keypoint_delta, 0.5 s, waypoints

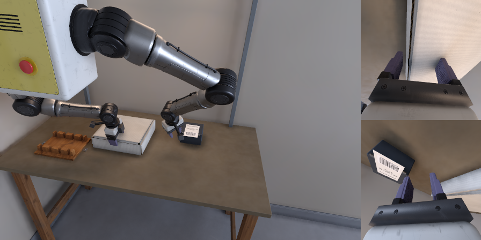R 4 674 977, 12 91 40, -81 32 -49, 40. L -288 713 962, 5 96 26, 18 -27 95, 75. Base. Camera 792, 3 53 85, 100 -5 0

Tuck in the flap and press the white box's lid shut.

R521515467504456550532486539 L499468493499503496501500504
